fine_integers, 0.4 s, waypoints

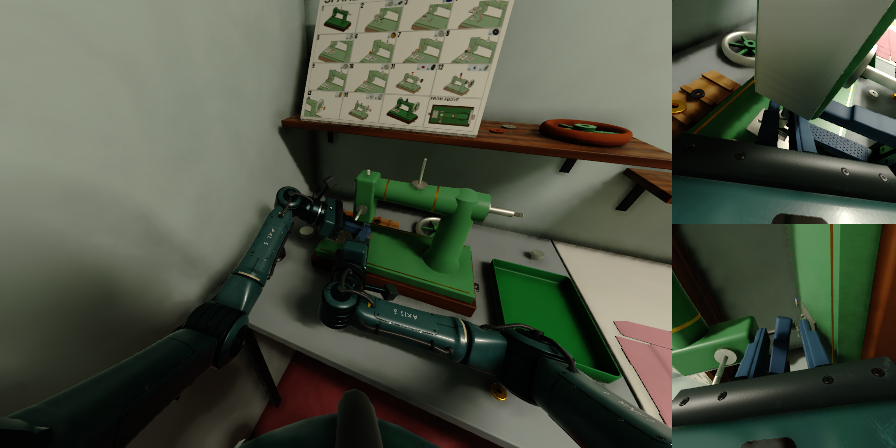R 546 -33 894, 96 -25 -9, -9 2 -100, 37. L 588 -36 893, 6 -92 -38, -100 -6 0, 12. Base. Head 4 36. Camera 118 6 1253, 80 6 -59, 7 -100 0
54561,-3295,89419,-11368,14721,-13438,3658,58840,-3640,89299,15483,-14540,10349,1202,0,0,0,722,6331

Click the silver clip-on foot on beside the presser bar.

54469,-3332,89489,-11356,14718,-13450,3658,58838,-3635,88987,15387,-14486,10469,45,0,-5,2,722,6331
